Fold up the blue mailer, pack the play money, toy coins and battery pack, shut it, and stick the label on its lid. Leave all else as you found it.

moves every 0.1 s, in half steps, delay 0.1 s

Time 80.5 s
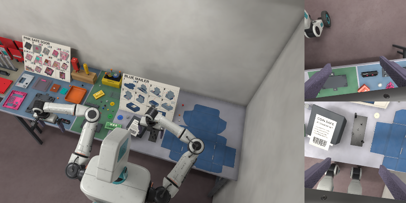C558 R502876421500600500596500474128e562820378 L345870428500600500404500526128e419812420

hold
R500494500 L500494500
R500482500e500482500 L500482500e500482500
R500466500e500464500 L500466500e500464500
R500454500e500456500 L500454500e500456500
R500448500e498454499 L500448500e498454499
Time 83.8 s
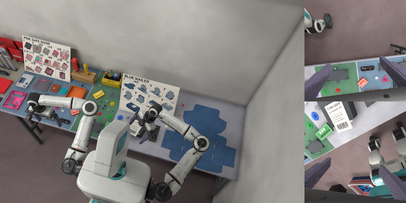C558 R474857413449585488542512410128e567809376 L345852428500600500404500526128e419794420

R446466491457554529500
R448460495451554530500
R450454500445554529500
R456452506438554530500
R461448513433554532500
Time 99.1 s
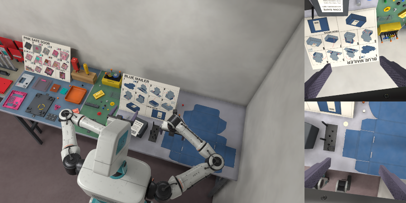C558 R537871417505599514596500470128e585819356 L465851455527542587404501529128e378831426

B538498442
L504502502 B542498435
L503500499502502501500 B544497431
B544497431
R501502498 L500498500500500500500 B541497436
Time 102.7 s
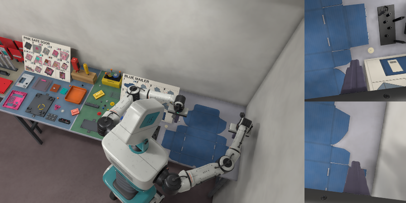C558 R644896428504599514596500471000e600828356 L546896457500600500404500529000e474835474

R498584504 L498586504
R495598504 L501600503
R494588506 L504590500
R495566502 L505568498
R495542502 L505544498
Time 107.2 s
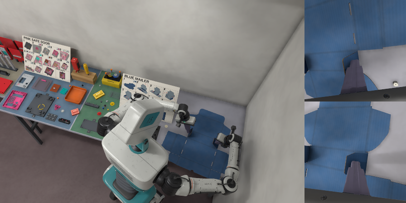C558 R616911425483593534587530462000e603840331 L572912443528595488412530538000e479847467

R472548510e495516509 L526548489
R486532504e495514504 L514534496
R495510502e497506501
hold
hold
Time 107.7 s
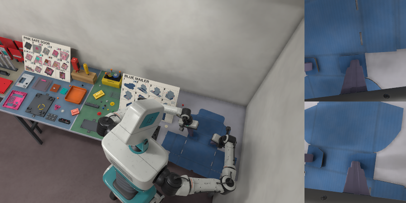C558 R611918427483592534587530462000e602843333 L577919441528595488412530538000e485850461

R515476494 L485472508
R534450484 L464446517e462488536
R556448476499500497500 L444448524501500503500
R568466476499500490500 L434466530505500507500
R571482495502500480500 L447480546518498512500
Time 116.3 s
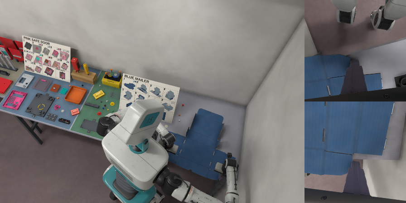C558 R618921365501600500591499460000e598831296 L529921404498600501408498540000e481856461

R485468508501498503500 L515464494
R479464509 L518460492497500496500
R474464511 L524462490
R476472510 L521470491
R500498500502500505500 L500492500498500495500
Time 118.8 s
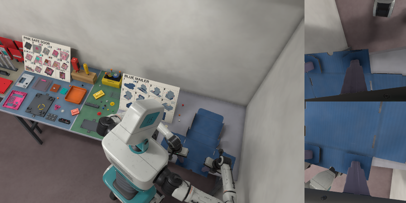C558 R591919377472595512587531462000e599833298 L556919392528595488413530538000e486858455

R518470492 L482472508e487498516
R542442482500500500500 L459444516500500500500
R567448473497500489500 L437450527503500506500
R579472472492500482500e500482496 L427472529505496516500
R577482510492500482500e512494527 L437488507500470521500
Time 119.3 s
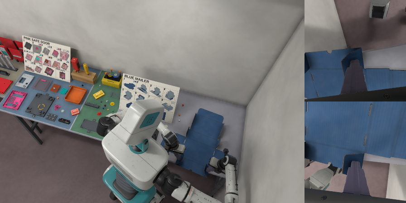C558 R599911374475596511588527462000e598830295 L549911395527596489412529538000e483856460

R560484553494500485510e524506561 L453494481494444519500
R535486574493500487500e524516577 L463496464491426516500
R512486577493500487537e520514577 L470496459491418513500
R480492578494500485500e516508575 L481498460491416513500e523514467
R455498578495500484540 L490502467491416513500e529490480
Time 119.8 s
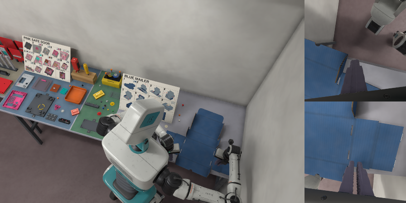C558 R612906386488599505591513460019e603832310 L536909391516599494402515486000e484860455

R441506575495500484528 L506506476492416511500e531482481
R435516569496500486540 L520508479494416511500e532488474
R433530559498500492535 L531510485494416511500e531492469
R439540544498500495500 L534510489495422509500e527488476
R463528526 L523506495497452505500e517490486
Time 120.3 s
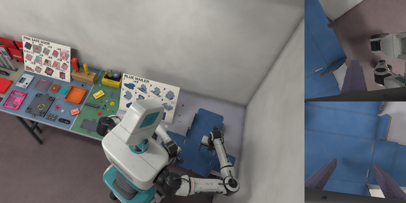C558 R597909405501600500592499460100e604835331 L539911384508600497441502419000e492858447

R487510507 L508502498499484502500
hold
hold
R503526504 L502500505
R504552505 L505500512
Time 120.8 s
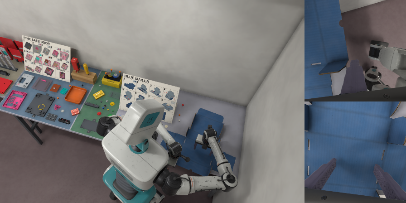C558 R592913409502600500592498460100e604837335 L542911383506600497460500408000e495857445

R502550501 L507500513
R502532501 L507500513
R500520500 L507498513
L508498515
L510490519497500501500
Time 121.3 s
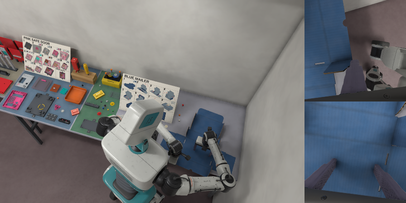C558 R593921409501600501592500460100e603841336 L543911386506600497460500408000e494856447

L513482526
L516478534497498501500
L517476539496498503500
L519480545496500503500
L521484550497500501500
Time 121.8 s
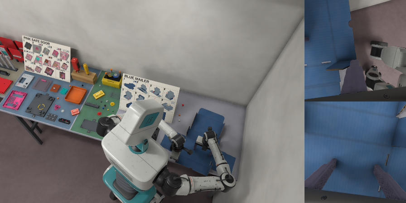C558 R593921410501600501591500460100e603841336 L545906391505600493460495408000e493853451

L522492555497498501500
L524502556496498503500
L522514555496498503500
L520524552496498503500
L518532546498500504500
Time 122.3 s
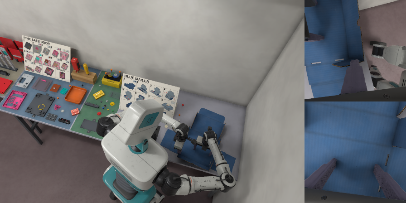C558 R593921410501600501591500460100e603841336 L551902403503599487460489409000e490850456

L512538536497500505500
L504534518
hold
L493524496
hold
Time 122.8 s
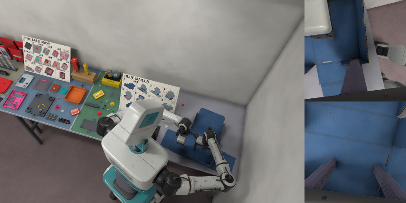C558 R593921410501600501591500460100e603841336 L555904411503599486461488409000e489849458

hold
hold
L483494477504506502500
L476468469511516497510
L489454508519536494507
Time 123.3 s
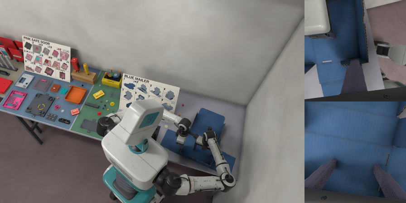C558 R593921410501600501591500460100e603841336 L553903410503599487459490409000e489849458

L503452557525556496513
L512462582526572498500e502450517
L521474591528580504517
L530486596527580505500
L539498599526578507511
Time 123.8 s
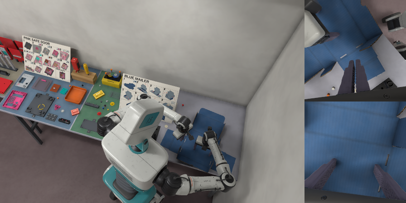C558 R593921410501600501591500460100e603841336 L554892424506600508418509444014e490837461

L550510600523568508500
L561520602523560508505
L568528605523556508500
L571530607521554507505
L573532608521554507500
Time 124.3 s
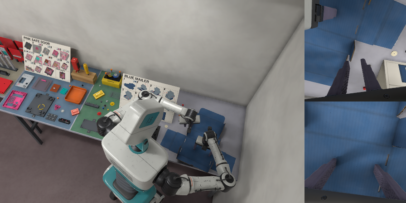C558 R593921410501600501591500460100e603841336 L569895451508596526400507506030e493829460

L568530601520552504500
L543518562512532502500
L515506522505512498500
L504502500
hold
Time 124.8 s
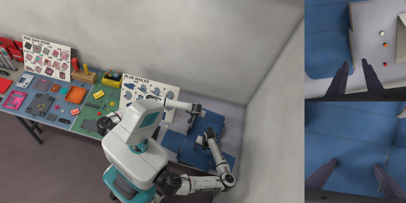C558 R593921410501600501591500460100e603841336 L582900472515593534408500540035e497830455

L503504499
hold
L505512503499500502494
L510528508499502502500
L513542514500502500488
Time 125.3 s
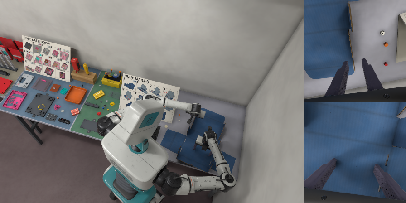C558 R593921410501600501591500460100e603841336 L582901472515593534408500540035e498830454

L514544517500502500500
L515542515500504500495
L512542516
L509534512501502498500
L506516506
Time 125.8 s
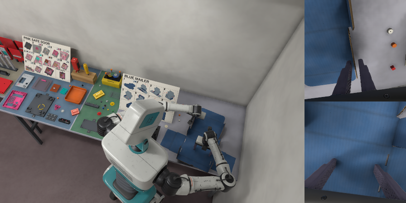C558 R593921410501600501591500460100e603841336 L586913476515593534409500542018e502837447

hold
hold
L502502501500500500482
hold
L502504501
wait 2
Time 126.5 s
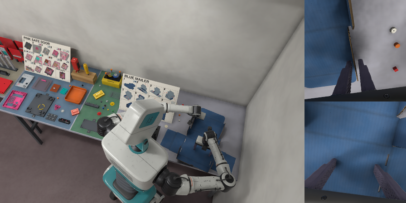C558 R593921410501600501591500460100e603841336 L586914476516593534410500543008e502837447

hold
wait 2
L499496502501500503508
L496486498
L493456487502500501500
L487430474
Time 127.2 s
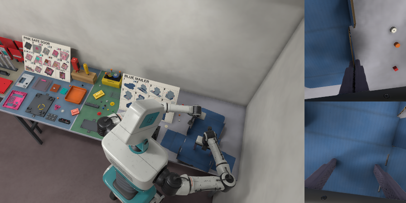C558 R593921410501600501592500460100e603841336 L586913476516592534410500543002e502836447

L483420464500500500500
L479420455e480466532
L475426445499500502500e482470524
L474436440e489470517
L470446434501502503500e495472509
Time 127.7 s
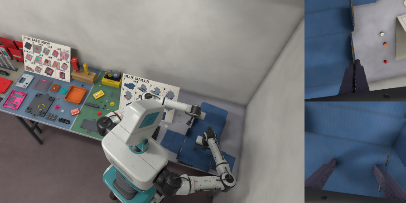C558 R592921410501600501592500460100e603841336 L581893466518591537409501542003e496827457

L469456428502502501500e497478505
L467466423e498480504
L466478420499500502500
L467490423
L465500422
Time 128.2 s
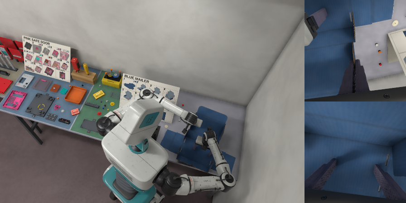C558 R592921410501600501592500461100e603841336 L572882447519590540409501542003e495821459

L469510428496500503500
L474510438499500502500
L484508462
L498504492
L512500525
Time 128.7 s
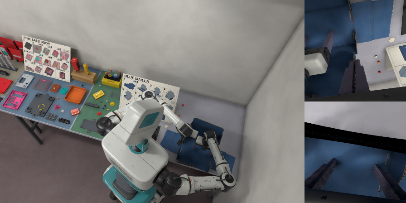C558 R592921410501600501592500461100e603841336 L564882430519589541410500543003e498821455

L524498552495500502500
L532496567
L531496565502500501500
L521500541503500499500
L508498514
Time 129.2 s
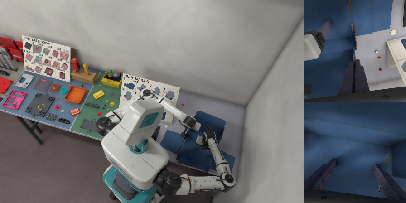C558 R592921410501600501592500461100e603841336 L570882442518591537410500543003e495820458

hold
hold
R491484495 L504498502503500499490
R483448493496506498500
R498422487499536502500
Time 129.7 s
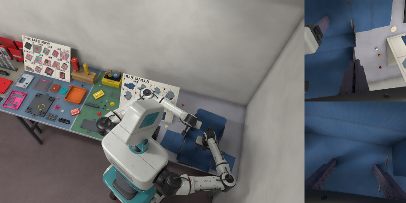C558 R591920409500600500592500460100e603841336 L571882444518591537410500543002e495820458

R517422473501568507500e510466465
R529428463501582510500e509466450
R533434461500584512505e505472448
R532450467498584512500e503480454
R535466474495584513516
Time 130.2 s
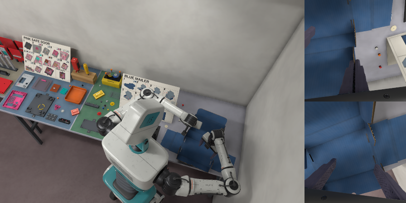C558 R597898401494600503547505412100e605832323 L571882444518591538410500543002e495820458

R538484477492582514500
R540498481490582515526
R538506484489582517500
R534508487490576515500
R522504494495546509500
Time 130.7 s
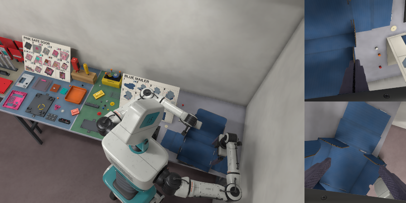C558 R606895396483598504477500403127e604832320 L571882444518591538410500543002e495820458

R508502498498516504500
hold
hold
hold
hold
R499512502
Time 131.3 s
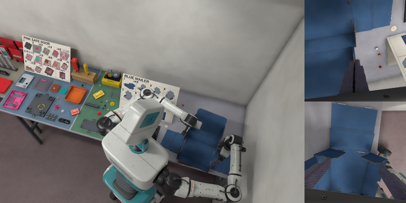C558 R609896395479598505457496410127e604832319 L571882444518591538410500543002e495820458

R499524502500498500500
R499528502 L500500500
R499524502501498498500 L500504500500500500523
R500516500
R500512500
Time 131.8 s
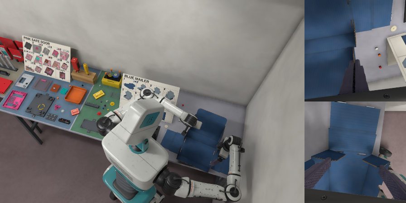C558 R608900395480598505458496409128e604834319 L571882444518591538410500543002e495820458

hold
hold
hold
L499496497
L489478471
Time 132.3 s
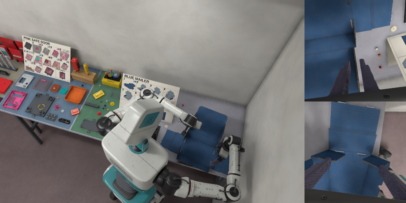C558 R608900396480598504458495409128e604834320 L571882444518591538410500543025e495820458

R500512500502500501483 L476458444500498500500e508484490
R503512506503500499500e501496503 L471454441496492500500e505478491
R506514515503500499465 L470458454488482500503e500464496
R507516517505500498500 L468462476473460499500e485456510
R506516515506500497471 L464464492459440496504e468474530
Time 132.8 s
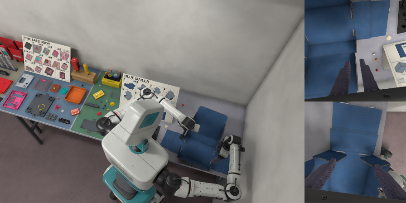C558 R609901397480598505458496409092e604833321 L564872432516592535407502537025e496814457

R503522506504500497500 L466466504451430494500e459498541
R503520504503500499469 L469470511450428496509
R502524501 L480474516456428497500
R500524500500500500483 L493478521465426497517
R501528498 L507482529476420498500
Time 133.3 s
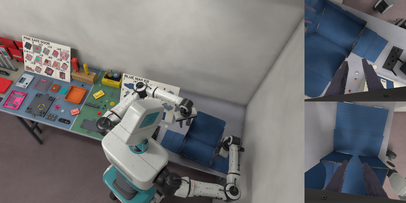C558 R610904399481598509458500409040e604834321 L556863433509600502405509471037e486813467

R501526498 L518486537486416501516
R501526498 L527488542487416502500
L530490541489422503500
L520494527495452502500
L509500509
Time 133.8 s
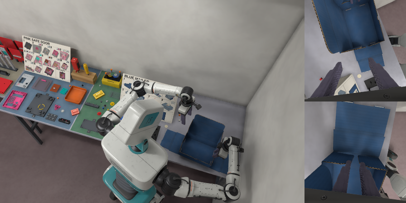C558 R610905399481598509458501409024e604835321 L561859443512599492456498410070e484812468

L504502502500498500500
L504502502
hold
hold
hold
L506504501
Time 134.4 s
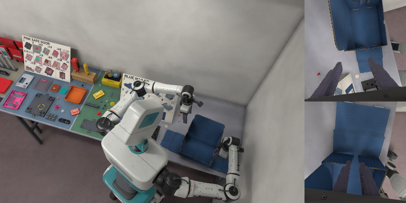C558 R610905399481598509458501409024e604835321 L561858444512599493459498409070e484812469

hold
hold
hold
L535502490
L566502475500500500492
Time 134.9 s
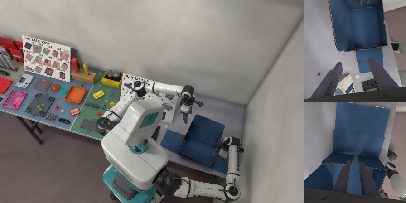C558 R610905399482598509458501409024e604835321 L564859443512599492459498409070e486812466

L576502469
L574502472500500500460
L573500474
L567500473
L544502483
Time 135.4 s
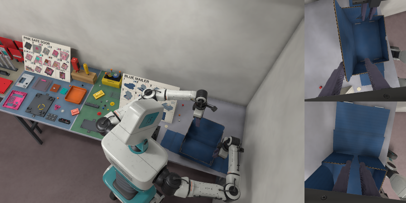C558 R610905399481598509458500409023e604835321 L581859435511599492459497409040e500810451

hold
R498522499
L504502502501500498470
hold
hold
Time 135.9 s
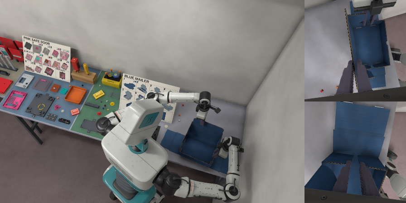C558 R610906399481598509458500409023e604835321 L584859433512599493459499409002e504809445

hold
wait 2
L503504499514500496500
L503504499526500489500
L507506513530502487500
L517510532529502489500
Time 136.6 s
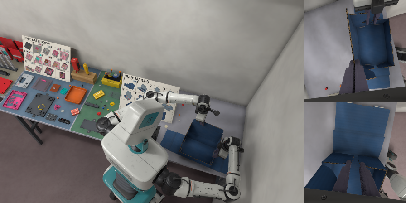C558 R610905399481598509458500409023e604835321 L584859433517598503459510409002e502808448

L524516547528500490500
L528526557526500489500
L530536562524500490500
L531546560520500493500
L530556557517500493500
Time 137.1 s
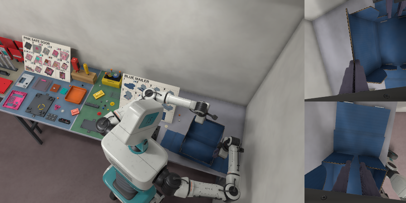C558 R610905400482598510458501409024e604835321 L590862445528592527462536415002e500808450

L529564552515500494500
L523572545515500494500
L521578537515500494500
L517582527515500494500
L515584519516500495500
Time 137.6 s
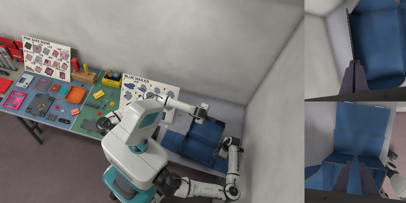C558 R610905400482598510458501409024e604835321 L596877459535583543466554423002e501816451

L510584510517500493500
R499524497497500501500 L505584503517500493500
L503582495517500493500
L500574491516500495500
L501546489508500498500
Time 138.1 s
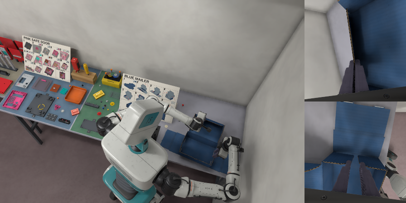C558 R610905399482598509458500409023e604835321 L598897463542570558471570435002e502828448

L502520492
hold
L503500495
L504472497489500508500
L505442498478500511500
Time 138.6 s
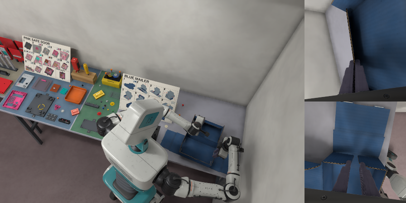C558 R610906399482598509458500409023e604835321 L597903463543567560472573438002e503831447

L502422492470500513500
L499414486466500516500
L496412475464500517500
L493420467465502515500
L496454475477502508500
